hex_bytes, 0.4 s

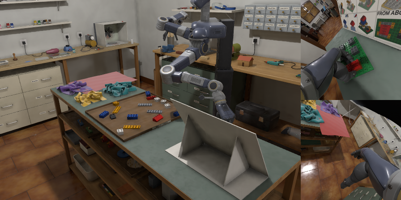R 171 398 2354, 0 100 -1, -99 0 13, 96, tips 15 -12 123, 21 106 124, 4 106 125, -13 107 122, -28 104 102. L 352 682 1153, -1 100 -3, -34 2 94, 25, tips 14 -26 123, 24 -66 125, 7 -67 124, -10 -43 56, -22 -42 51. Base. Camera 707, -2 39 92, 100 5 0

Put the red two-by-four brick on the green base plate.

81E7FC7F380080080000080080080080080080080080080080080080080080080080B7ED7287FE818814E307DB92C87A80F77083180D77C837800800800800800800800800800
